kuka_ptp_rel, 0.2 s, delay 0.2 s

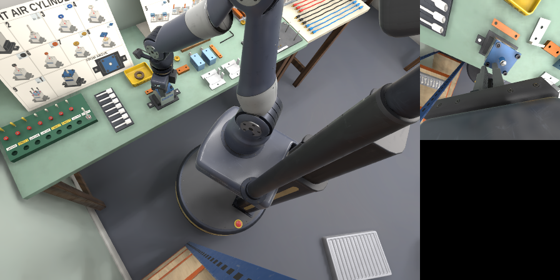R joints -3 25 113 0 42 -19, 391 21 898, 0 0 -100, 38 -93 0, 13. Torso joints 490. Base. Camera 75 399 1608, 10 -40 -91, -85 -51 13

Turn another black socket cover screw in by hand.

PTP_REL {A1 -1.44, A2 -0.22, A3 0.41, A4 -0.03, A5 -0.21, A6 1.46}
GRIP(11.6)
SET_base({forward 0.0, left -0.1, turn_left -0.05})
